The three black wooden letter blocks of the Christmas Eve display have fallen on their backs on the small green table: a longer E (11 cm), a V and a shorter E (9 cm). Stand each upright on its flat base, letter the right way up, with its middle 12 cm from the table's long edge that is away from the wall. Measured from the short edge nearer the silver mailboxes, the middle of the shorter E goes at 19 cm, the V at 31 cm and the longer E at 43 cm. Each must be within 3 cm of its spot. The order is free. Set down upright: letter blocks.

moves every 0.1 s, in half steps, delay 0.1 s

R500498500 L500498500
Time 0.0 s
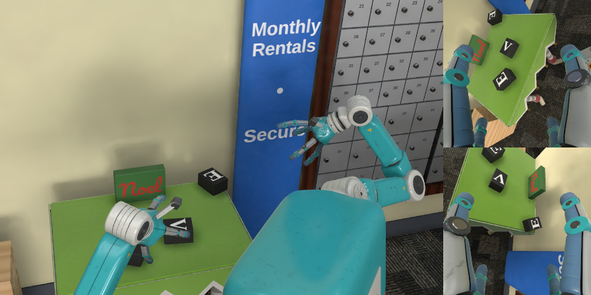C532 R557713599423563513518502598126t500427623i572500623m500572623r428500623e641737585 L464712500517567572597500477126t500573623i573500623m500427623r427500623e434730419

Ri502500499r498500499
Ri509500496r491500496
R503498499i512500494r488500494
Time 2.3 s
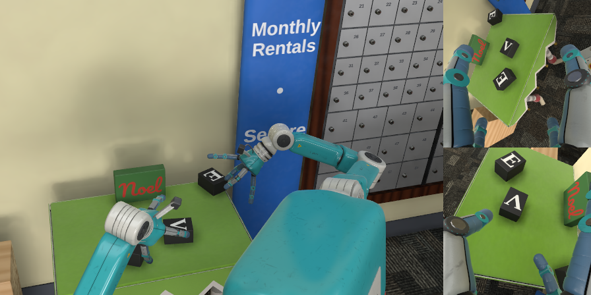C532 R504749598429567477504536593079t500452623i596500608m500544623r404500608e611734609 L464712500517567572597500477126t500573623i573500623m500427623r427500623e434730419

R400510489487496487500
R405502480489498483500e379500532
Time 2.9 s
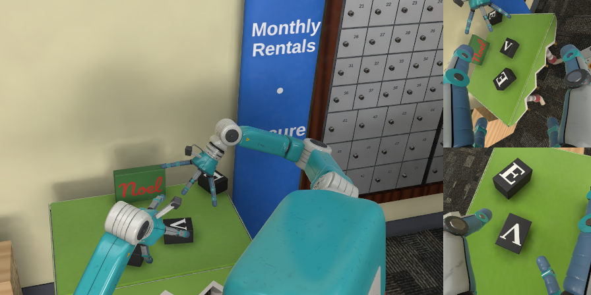C532 R477750590446578468509543590083t500451624i597500608m500548623r403500608e577733616 L464711500517567572597500477126t500573623i573500623m500427623r427500623e434730419

R410460437500504456500
R404456433503504454500
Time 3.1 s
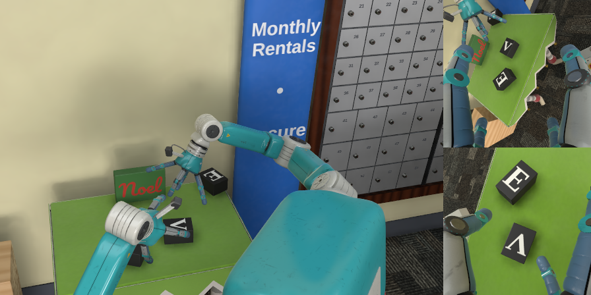C532 R465746582463587468519541589083t500451624i597500608m500548623r403500608e550727613 L464711500517567572597500477126t500573623i573500623m500427623r427500623e433730419

R405456431504504453500
R412460436504504457500
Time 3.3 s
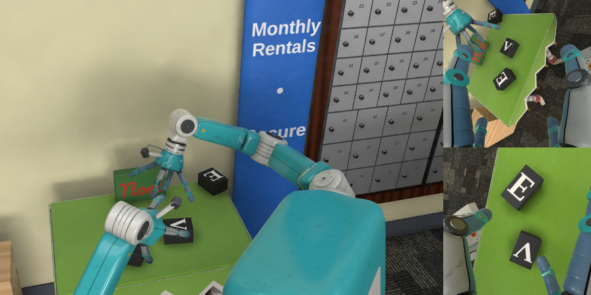C532 R457743576474592470525537590083t500451624i597500608m500548623r403500608e540724610 L464711500517567572597500477126t500573623i573500623m500427623r427500623e433730419

R425464442504502463500e383424403
R437470455503502472500e410422406 L503498499
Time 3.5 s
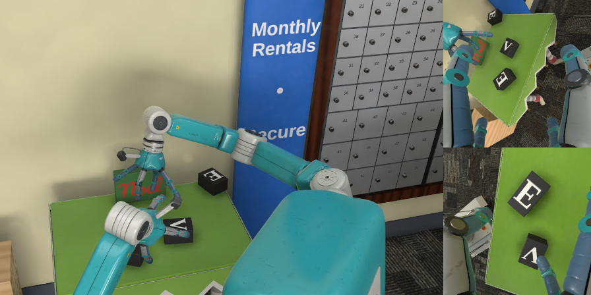C532 R449739570490595471532531590083t500451624i597500608m500548623r403500608e524716600 L464711500517567572597500477126t500573623i573500623m500427623r427500623e433730419

R454476467503504480500e435442418
R471484479503502486500e459468435
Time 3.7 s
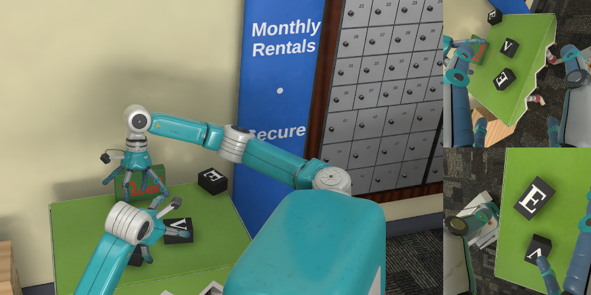C532 R442736564501596472536525590083t500451624i597500608m500548623r403500608e511705585 L464712500517567572597500477126t500573623i573500623m500427623r427500623e434730419

R488492492e479484468
hold
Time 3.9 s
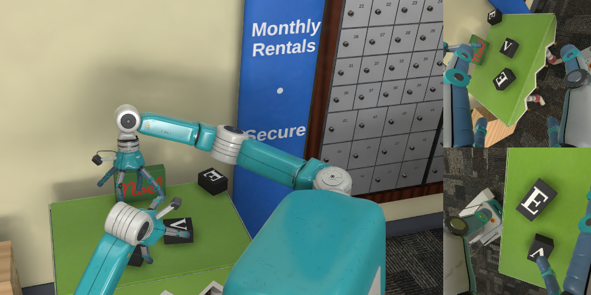C532 R440735563504596473536524590083t500451624i597500608m500548623r403500608e508702580 L464712500517567572597500477126t500573623i573500623m500427623r427500623e434730419

hold
hold
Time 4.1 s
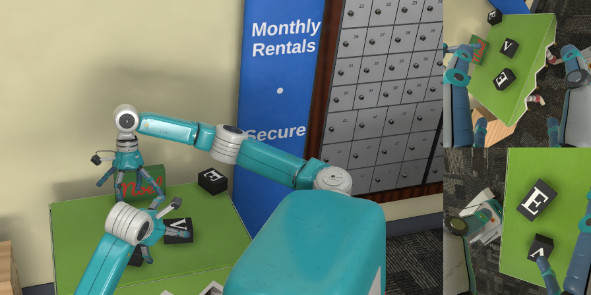C532 R440735563504596473536524590083t500451624i597500608m500548623r403500608e508702581 L464712500517567572597500477126t500573623i573500623m500427623r427500623e434730419

hold
R502496501
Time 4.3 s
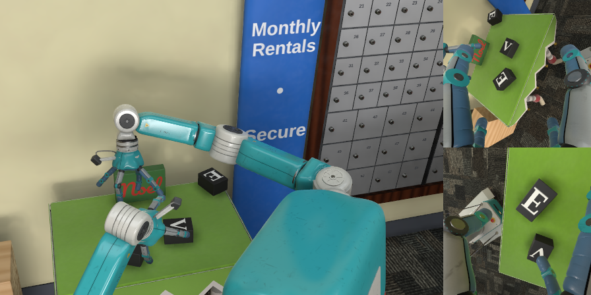C532 R440735563503596473536524590083t500451624i597500608m500548623r403500608e508702581 L464712500517567572597500477126t500573623i573500623m500427623r427500623e434730419

R502494501
hold
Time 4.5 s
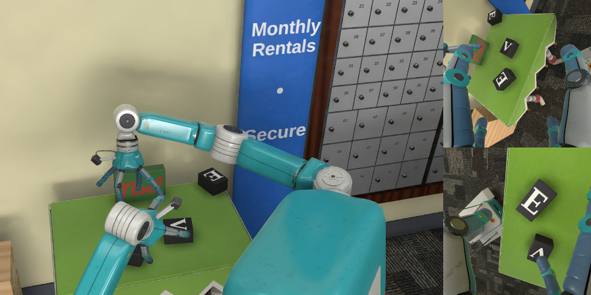C532 R440735563503596473536524590083t500451624i597500608m500548623r403500608e508702581 L464712500517567572597500477126t500573623i573500623m500427623r427500623e434730419

R503494499
hold
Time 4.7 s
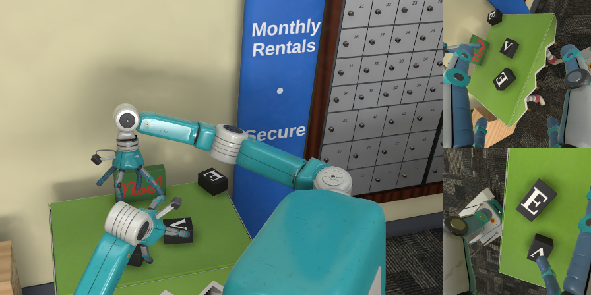C532 R440735563503596473536524590083t500451624i597500608m500548623r403500608e508702581 L464712500517567572597500477126t500573623i573500623m500427623r427500623e434730419

hold
hold
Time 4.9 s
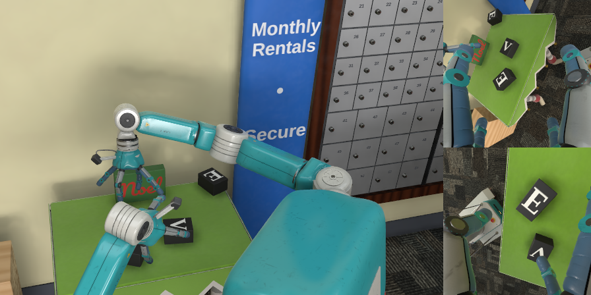C532 R440735563503596473536524590083t500451624i597500608m500548623r403500608e508702581 L464712500517567572597500477126t500573623i573500623m500427623r427500623e434730419

R502504501 L500502500
R502516501e500516506 L500514500e495506490
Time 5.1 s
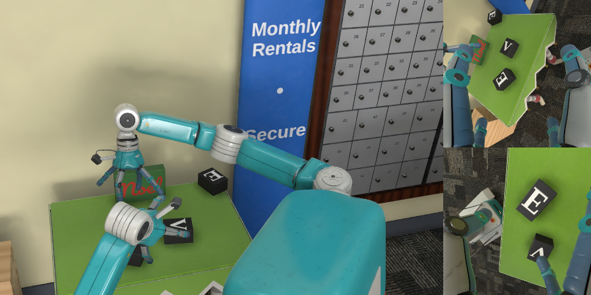C532 R440735563503596473536524590083t500451624i597500608m500548623r403500608e508703581 L464712500517567572597500477126t500573623i573500623m500427623r427500623e434731418

R500530500e498530512 L500528500e490516486
R500542500499502497500e497542514 L500540500e487528489
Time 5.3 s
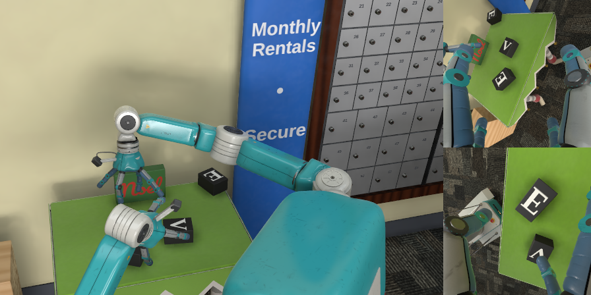C532 R440739564504596473537524590083t500451624i597500608m500548623r403500608e508706582 L464715500517567572597500477126t500573623i573500623m500427623r427500623e433732417

R500548500e497548516 L500548500499500497500e489536490
R500548500500500500500e498550518 L503550499e491540490
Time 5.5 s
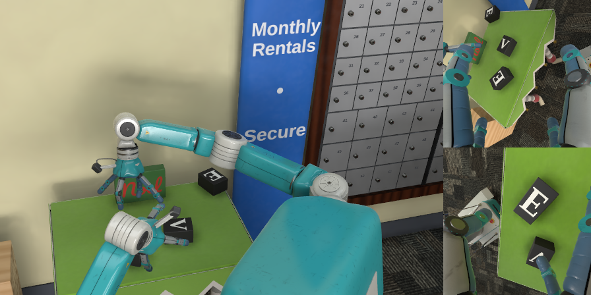C532 R440743564504596473537524590083t500451624i597500608m500548623r403500608e508708583 L464719500517567572597500477126t500573623i573500623m500427623r427500623e432734416

R501544498e498548518 L503544499e491540497
R501540498e497546516 L500538500e489538501
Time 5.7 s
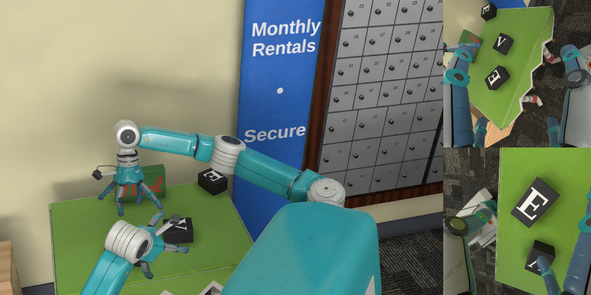C532 R440750564504596473537524590083t500451624i597500608m500548623r403500608e507716586 L464726500518567572597499477126t500573623i573500623m500427623r427500623e430741415

R502536501e497544516 L500534500e489534501
R503534499e497544516 L503536499e489534501
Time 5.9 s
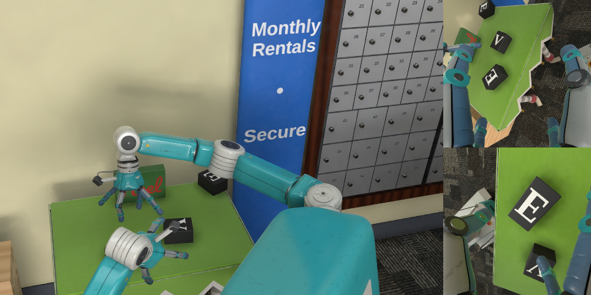C532 R440755564504596473537524590083t500451624i597500608m500548623r403500608e507721588 L464731500517567572597499477126t500573623i573500623m500427623r427500623e429744415

R501532498e495542515 L503536499e489536502
R500538500e495546515 L500540500e489540502
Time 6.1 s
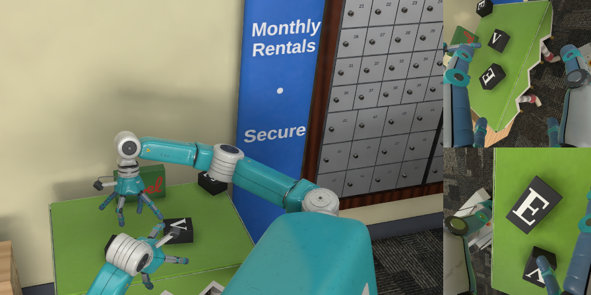C532 R440758563504596473537524590083t500451624i597500608m500548623r403500608e507723589 L464734500517567572597499477126t500573623i573500623m500427623r427500623e429746415

R502538501e495546515 L500538500e489538502
R503536499e495544515 L503534499e489536502
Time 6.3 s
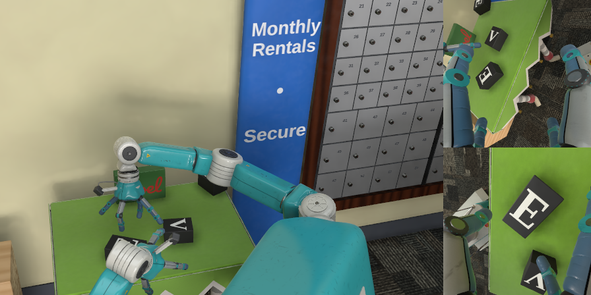C532 R440763564504596473537524590083t500451624i597500608m500548623r403500608e506731591 L464740500517567572597499477126t500573623i573500623m500427623r427500623e427752416

R501532498e495542513 L503532499e488532504
R501532498e495542515 L503534499e488534504
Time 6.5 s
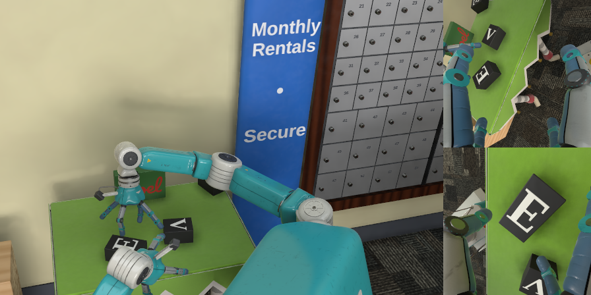C532 R440767564504596473537524590083t500451624i597500608m500548623r403500608e506735593 L464743500517567572597499477126t500573623i573500623m500427623r427500623e425756416

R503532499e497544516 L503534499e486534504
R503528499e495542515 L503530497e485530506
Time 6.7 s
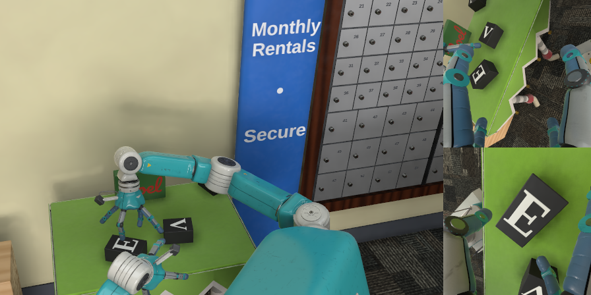C532 R440770564504596473537524590083t500451624i597500608m500548623r403500608e506737594 L464746500517567572597499477126t500573623i573500623m500427623r427500623e425758416

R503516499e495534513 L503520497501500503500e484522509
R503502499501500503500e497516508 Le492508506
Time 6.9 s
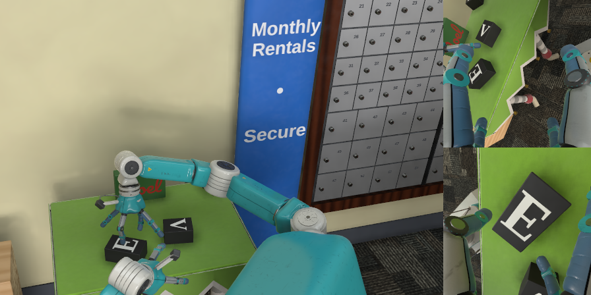C532 R440774563504596473537524590083t500451624i597500608m500548623r403500608e505742595 L464750500517567572597499477126t500573623i573500623m500427623r427500623e423761417

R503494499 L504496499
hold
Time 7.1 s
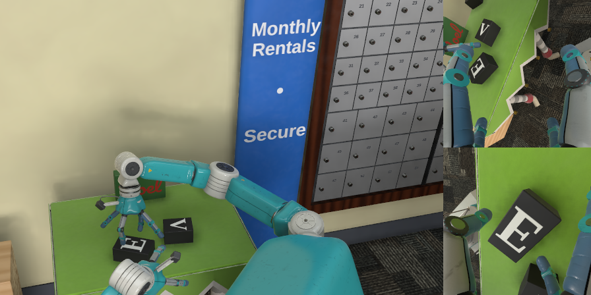C532 R440773563503596473537524590083t500451624i597500608m500548623r403500608e505744596 L464750500516567572597500477126t500573623i573500623m500427623r427500623e422761418

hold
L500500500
